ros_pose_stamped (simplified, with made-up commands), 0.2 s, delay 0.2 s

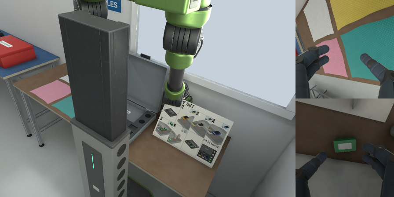R 550 -149 70, 3 0 -100, -27 96 -1, 69, tips 0 -44 146, 12 43 146, -12 42 146. L 247 549 185, 29 51 -81, -37 -72 -59, 60, tips 0 39 146, 12 -38 147, -12 -38 147. Base. Camera -558 -476 982, 70 40 -59, 55 -83 9
right_pose: {position: {x: 0.5496, y: -0.1486, z: 0.0702}, orientation: {x: -0.138, y: 0.990, z: -0.001, w: 0.015}}
right_gripper: {position: 0.0693}
right_thumb: {thumb_x: 0.0000, thumb_y: -0.0437, thumb_z: 0.1456}
right_index: {index_x: 0.0115, index_y: 0.0430, index_z: 0.1464}
right_middle: {middle_x: -0.0115, middle_y: 0.0423, middle_z: 0.1462}
left_pose: {position: {x: 0.2467, y: 0.5487, z: 0.1852}, orientation: {x: -0.923, y: 0.229, z: -0.085, w: 0.296}}
left_gripper: {position: 0.0603}
left_thumb: {thumb_x: 0.0000, thumb_y: 0.0394, thumb_z: 0.1455}
left_index: {index_x: 0.0115, index_y: -0.0378, index_z: 0.1465}
left_middle: {middle_x: -0.0115, middle_y: -0.0383, middle_z: 0.1466}
base: {forward: 0.0000, left: 0.0000, turn_left: 0.000}

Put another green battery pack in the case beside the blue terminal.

right_pose: {position: {x: 0.5496, y: -0.1484, z: 0.0443}, orientation: {x: -0.139, y: 0.990, z: -0.024, w: -0.017}}
right_gripper: {position: 0.0696}
right_thumb: {thumb_x: 0.0000, thumb_y: -0.0433, thumb_z: 0.1456}
right_index: {index_x: 0.0115, index_y: 0.0428, index_z: 0.1464}
right_middle: {middle_x: -0.0115, middle_y: 0.0426, middle_z: 0.1462}
left_pose: {position: {x: 0.2468, y: 0.5490, z: 0.1851}, orientation: {x: -0.923, y: 0.229, z: -0.085, w: 0.296}}
left_gripper: {position: 0.0601}
left_thumb: {thumb_x: 0.0000, thumb_y: 0.0398, thumb_z: 0.1455}
left_index: {index_x: 0.0115, index_y: -0.0376, index_z: 0.1465}
left_middle: {middle_x: -0.0115, middle_y: -0.0386, middle_z: 0.1466}
